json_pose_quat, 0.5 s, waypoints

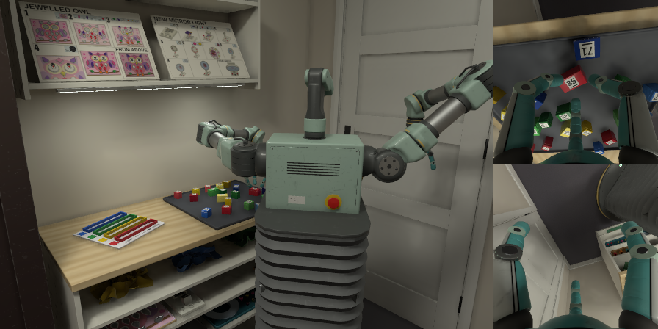R 347 -363 238, 0 0 -100, 0 100 0, 142, tips 0 -82 147, 71 41 147, -71 41 147. L 561 274 62, 0 0 -100, -25 -97 0, 45, tips 0 31 146, 26 -15 146, -26 -15 146. Base. Camera -1050 -6 584, 95 19 -25, 20 -98 -1
{"right": {"position": [0.347, -0.363, 0.238], "rotation": [0.001, 0.000, -1.000, -0.001], "gripper": 0.142, "thumb": [0.000, -0.082, 0.147], "index": [0.071, 0.041, 0.147], "middle": [-0.071, 0.041, 0.147]}, "left": {"position": [0.561, 0.274, 0.062], "rotation": [0.000, -0.992, 0.124, 0.001], "gripper": 0.045, "thumb": [0.000, 0.031, 0.146], "index": [0.026, -0.015, 0.146], "middle": [-0.026, -0.015, 0.146]}, "base": [0.000, 0.000, 0.000]}

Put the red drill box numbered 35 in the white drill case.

{"right": {"position": [0.347, -0.363, 0.237]}, "left": {"position": [0.561, 0.274, 0.035], "gripper": 0.024, "thumb": [0.000, 0.023, 0.146], "index": [0.018, -0.010, 0.146], "middle": [-0.018, -0.010, 0.146]}}
